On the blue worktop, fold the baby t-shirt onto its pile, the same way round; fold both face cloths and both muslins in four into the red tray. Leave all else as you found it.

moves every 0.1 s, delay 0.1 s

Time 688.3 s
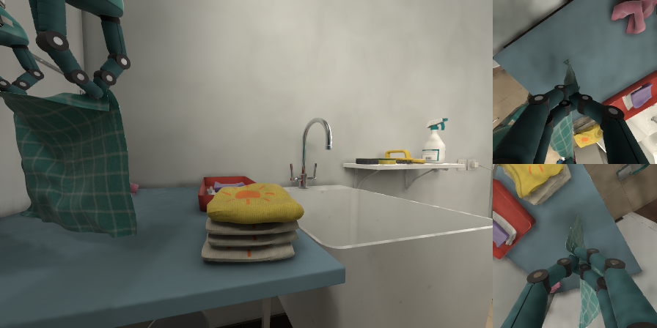C503 R448475304489596526460520411000t500498645i512507648m488497645e527438285 L390469328515598515537480591000t500500642i512498647m488504644e438413271 E497503

hold
R500499500500500500500 L500499500
hold
hold
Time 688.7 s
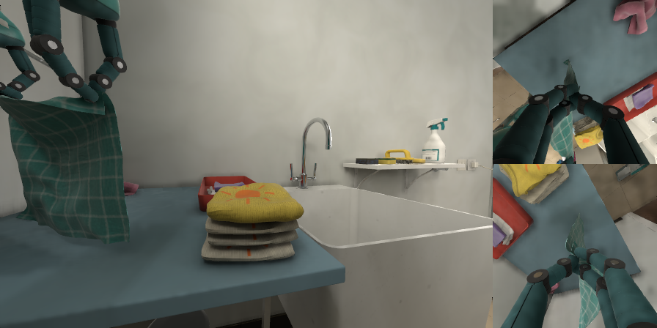C503 R447475304489596526460520410000t500498645i512507648m488497645e526439285 L389470328514598515537480591000t500500642i512498647m488504644e438414271 E497503

hold
hold
hold
hold
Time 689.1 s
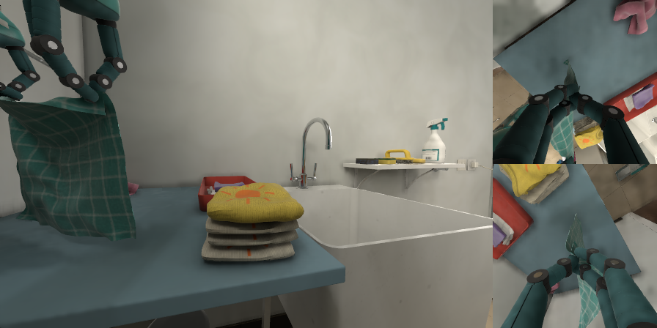C503 R447475304489596526460520410000t500498645i512507648m488497645e526439285 L389470328514598515537480591000t500500642i512498647m488504644e438414271 E497503

hold
hold
hold
hold
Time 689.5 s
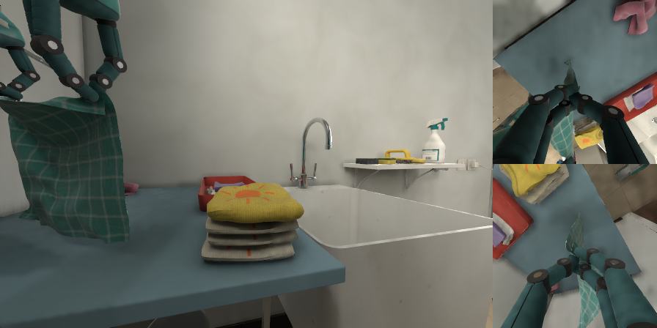C503 R447475304489596526460520410000t500498645i512507648m488497645e526439285 L389470328514598515537480591000t500500642i512498647m488504644e438414271 E497503

hold
hold
hold
hold
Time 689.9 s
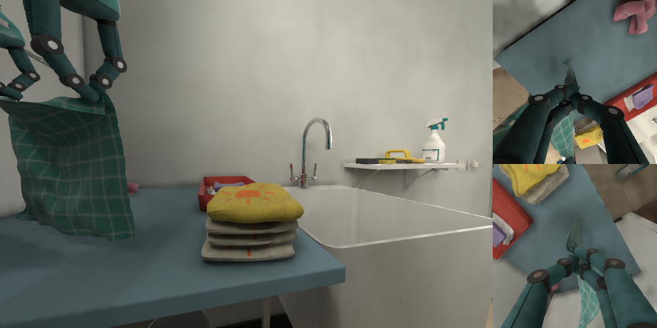C503 R447475304489596526460520410000t500498645i512507648m488497645e526439285 L389470328514598515537480591000t500500642i512498647m488504644e438414271 E497503

R499505496 L498505496
R498510492499500500500 L496510493499500500500
R498515491 L496514493
R499517494499500501500 L497517495499500500500
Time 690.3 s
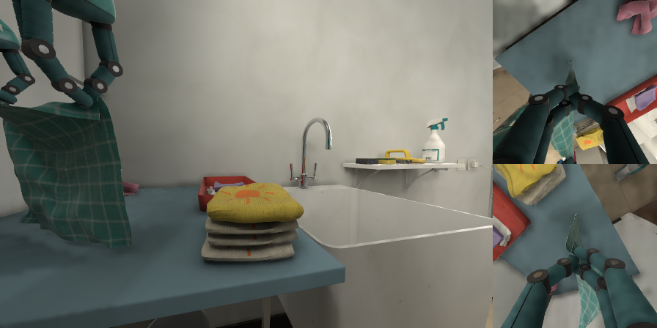C503 R446479301489596525460519410000t500498645i512507648m488497645e526441286 L388473326514598515537481591000t500500642i512498647m488504644e439415272 E497503

R501517501498500501500 L500517501498500501500
R504515508 L503515508
R506514515 L506513515e504515513
R508513518 L507513518e503517514
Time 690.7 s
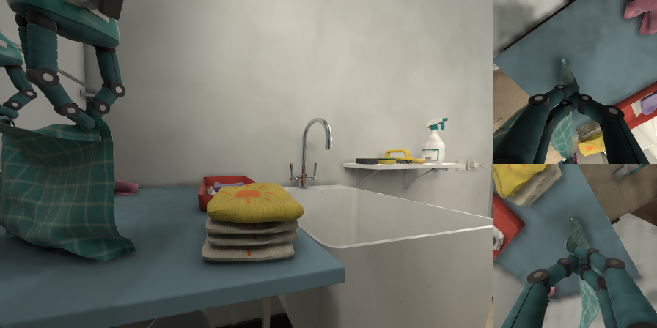C503 R448486304489596524460517410000t500498645i512507648m488497645e528445288 L389480328514598513537483591000t500500642i512498647m488504644e440419276 E497503

R508512519 L507512519e502517513
R507512518 L507512518501500500500e502515511
R507511518501500500500 L507511518e501514510
R507511517502500499500 L507511518502500499500e500514509
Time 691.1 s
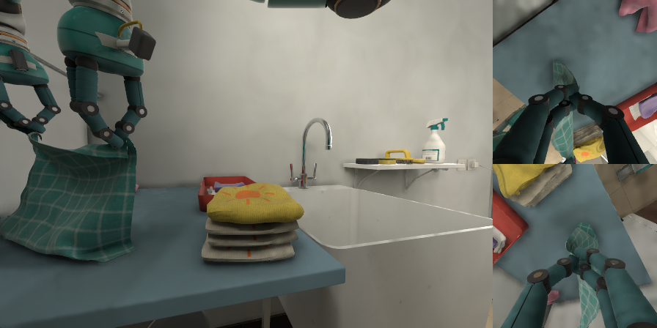C503 R450491311488596524460517410000t500498645i512507648m488497645e531448290 L392485335514598513537483591000t500500642i512498647m488504644e441425280 E497503

R507511517 L507511518
R507512517 L507512517
R507513516501500500500 L507513517502500500500e503516509
R507514516502500500500 L506513516502500499500e501517509
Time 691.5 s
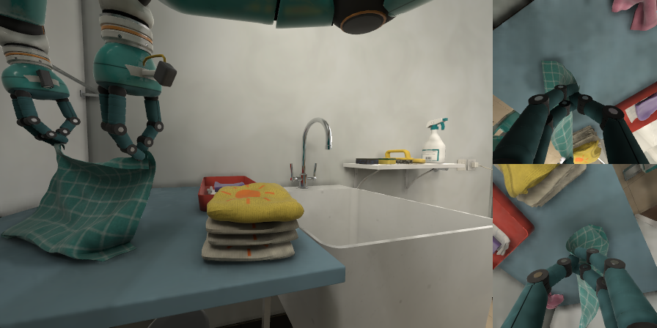C503 R454496319489596525460519410000t500498645i512507648m488497645e533451292 L395490343515598515537481591000t500500642i512498647m488504644e441431283 E497503

R506515515502500499500 L506514515502500499500e499513507
R505515514502500499500 L505515515502500499500
R505515514502500499500 L505516514502500499500
R506517514502500499500 L505517514502500499500e501518507
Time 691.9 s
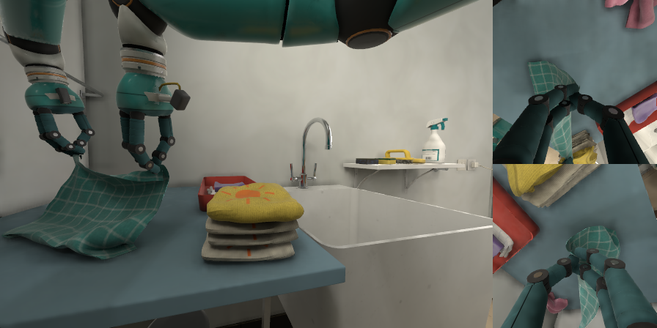C503 R457503326491595528460522411000t500498645i512507648m488497645e535456294 L398497350516597518537477590000t500500642i512498647m488504644e441438287 E497503

R506517513 L506517513502500500500
R505517512502500500500 L506517513502500500500
R505517511502501499500 L505518512502500499500
R504517510502501499500 L503517511503500499500
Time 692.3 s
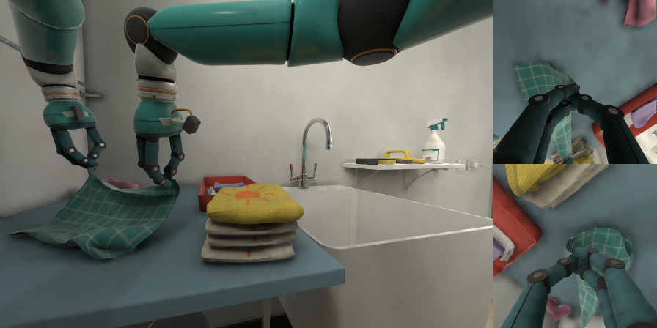C503 R459511331492595531460525412000t500498645i512507648m488497645e537460295 L400505356517596520537475590000t500500642i512498647m488504644e441445290 E497503

R503515508502500500500 L503515509
R502510506 L503511505
R501505503501500500500 L502505503501500500500
hold
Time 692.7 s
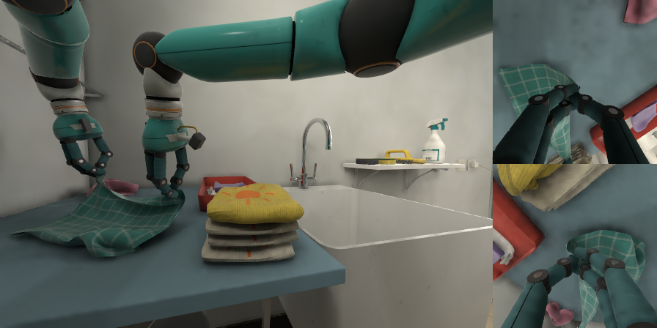C503 R460516334492594533460527412000t500498645i512507648m488497645e537463295 L402510359517596522536473589000t500500642i512498647m488504644e441448290 E497503

hold
hold
hold
R500493500 L499495499
R499484500499500500500e498488498 L498488499499500500500
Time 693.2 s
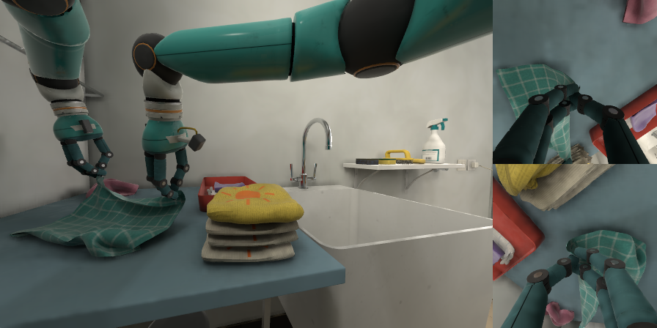C503 R460516334492594533460528413000t500498645i512507648m488497645e537463295 L402510359517596523536472589000t500500642i512498647m488504644e441448290 E497503

R498475499 L498480498
R498471498499500500500 L497475497499500500500
R498468497499500500500 L497471496499500500500
R497468497499500500500 L496471495498500500500
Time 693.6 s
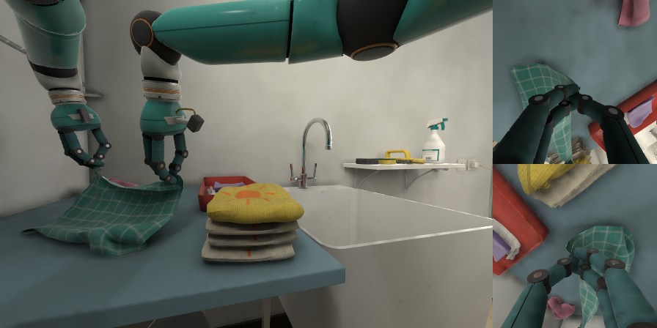C503 R459504334492594532460526412000t500498645i512507648m488497645e536455294 L400500358517596521536474589000t500500642i512498647m488504644e439444289 E497503

R495468496499500500500 L495471494
R495470495499500501500 L495471493499500501500
R495475495499500501500 L496475494
R498483497499500500500 L497481495499500500500
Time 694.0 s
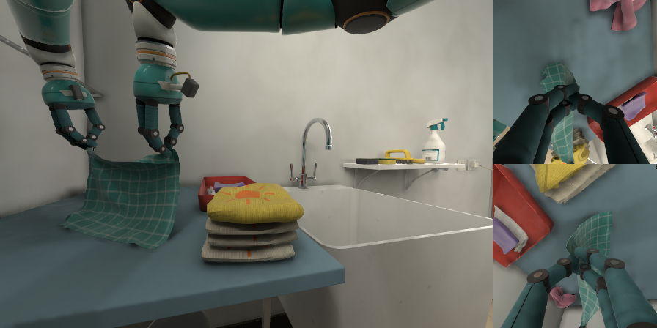C503 R458492332491595530460525412000t500498645i512507648m488497645e534451292 L399489355517597520537476590000t500500642i512498647m488504644e437440288 E497503

R498491499 L498491497
hold
R500500500
L500500500
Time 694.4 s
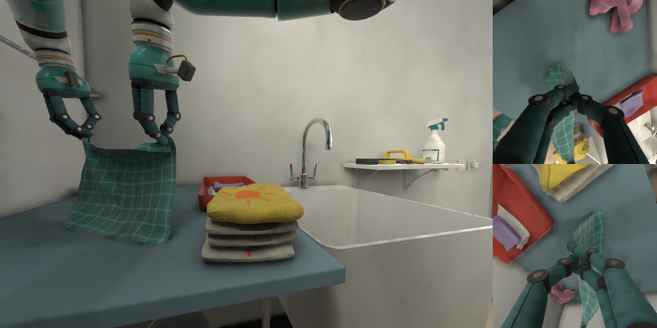C503 R457488331491595529460524411000t500498645i512507648m488497645e532448291 L398484354516597519537476590000t500500642i512498647m488504644e436438287 E497503

hold
hold
hold
hold
Le499493497
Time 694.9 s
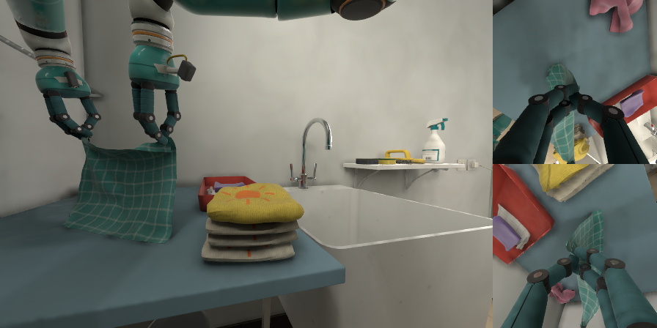C503 R457488331491595529460524411000t500498645i512507648m488497645e532448291 L398484354516597519537476590000t500500642i512498647m488504644e436438287 E497503

Le497489495
Le496487493
Re499499500 Le494488493
R500500499 L500499500
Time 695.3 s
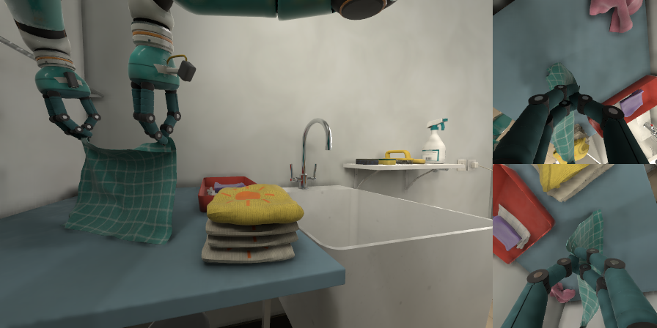C503 R457488331491595530460524411000t500498645i512507648m488497645e532448291 L398485354516597519537476590000t500500642i512498647m488504644e435436285 E497503

R500492497 L500490499
R499487494 L500484496
R498486491 L499482493
R496488487 L497485490
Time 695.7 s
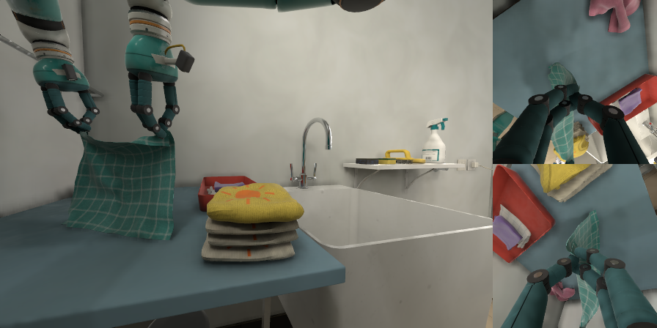C503 R457484329491595529460524411000t500498645i512507648m488497645e532446290 L398480353516597519537476590000t500500642i512498647m488504644e433432283 E497503

R494492483499500500500 L496491486
R492497479 L495496482499500501500
R491499476499500501500e497494497 L492498479e507487493
R490499474499500501500 L491499477498500500500e505487491
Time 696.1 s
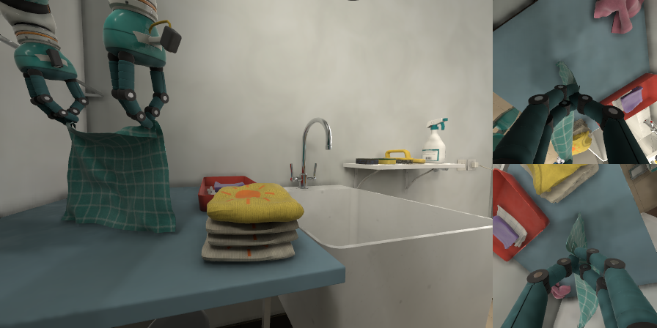C503 R454481321491595529460523411000t500498645i512507648m488497645e530444289 L395476346515597518537477590000t500500642i512498647m488504644e436427281 E497503

R488498473 L490499474e504487491
R487499472498500500500 L489499474499500501500e502484490
R489500473498500500500 L489500476499500501500e500484488
R490500476499500501500 L491500479e498486490
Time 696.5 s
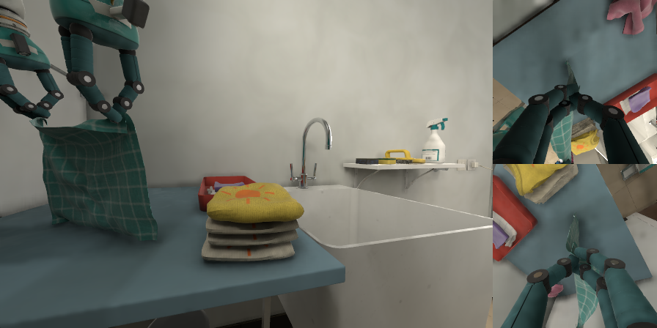C503 R449481309490596527460521411000t500498645i512507648m488497645e528442287 L391476336515597517537479590000t500500642i512498647m488504644e437421277 E497503

R491504479 L493503482498500500500e499491492
R494507485499500500500 L495506488e499495495
R498512494 L498512496e501502502
R502515505 L502514506e504509508
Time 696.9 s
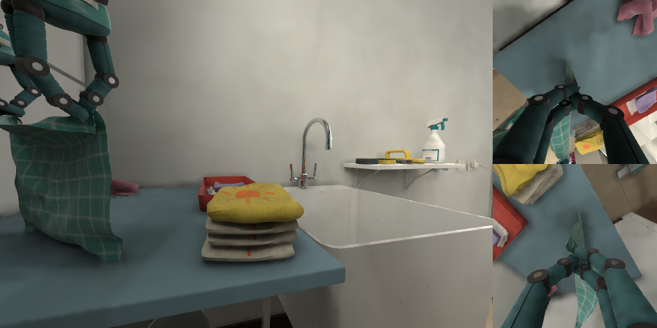C503 R445484302490596526460520411000t500498645i512507648m488497645e525442286 L388479329515598515537480591000t500500642i512498647m488504644e437417274 E497503

R506511516 L507510517e505514511
R509507522 L510508524501500500500e503516512
R510504524501500500500 L510505525e500515511
R509501522 L509502522e499514510
